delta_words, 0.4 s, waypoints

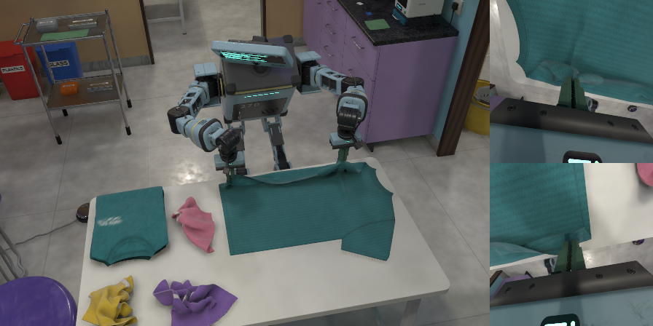R -119 1294 1420, -2 99 13, -99 0 -15, 5. L 335 1239 1451, 0 100 5, -99 1 -16, 4. Base. Camera 2172, -3 65 76, 100 5 0

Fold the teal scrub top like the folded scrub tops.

R left 2 away 18 tipaway 0 open 2 L left 2 down 1 away 18 tipaway 0 close 4 B517500500
